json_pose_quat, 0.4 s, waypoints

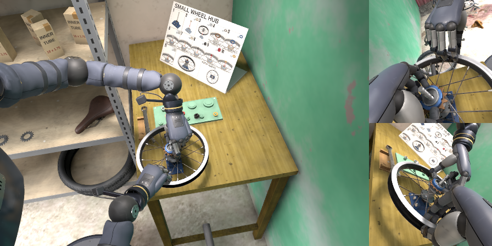R 408 163 80, 19 29 -94, 50 79 34, 9, tips 15 33 124, 20 56 126, 4 57 125, -13 59 122, -28 54 109. L 475 262 95, -21 -7 -98, -22 98 -2, 22, tips 18 -21 107, 17 -72 108, 6 -44 64, -10 -41 57, -21 -40 52. Base. Camera 475 -289 897, 6 63 -77, 98 -17 -6
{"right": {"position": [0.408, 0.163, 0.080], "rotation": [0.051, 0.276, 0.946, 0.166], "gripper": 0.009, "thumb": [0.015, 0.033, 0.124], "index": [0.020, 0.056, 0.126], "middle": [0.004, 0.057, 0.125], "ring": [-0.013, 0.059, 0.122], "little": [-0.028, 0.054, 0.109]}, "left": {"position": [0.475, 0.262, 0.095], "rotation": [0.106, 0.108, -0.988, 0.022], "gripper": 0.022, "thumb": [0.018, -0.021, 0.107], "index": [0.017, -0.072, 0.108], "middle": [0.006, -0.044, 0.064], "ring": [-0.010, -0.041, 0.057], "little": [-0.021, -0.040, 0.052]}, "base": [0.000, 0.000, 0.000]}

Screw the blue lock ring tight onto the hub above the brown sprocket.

{"right": {"position": [0.409, 0.162, 0.079], "rotation": [0.050, 0.277, 0.945, 0.165], "gripper": 0.000, "thumb": [0.016, 0.054, 0.116], "index": [0.020, 0.043, 0.121], "middle": [0.004, 0.052, 0.122], "ring": [-0.012, 0.055, 0.121]}, "left": {"position": [0.474, 0.261, 0.096], "rotation": [0.113, -0.176, -0.978, -0.006], "gripper": 0.008, "thumb": [0.019, -0.046, 0.097], "index": [0.021, -0.047, 0.095], "middle": [0.006, -0.045, 0.062], "little": [-0.021, -0.041, 0.051]}}
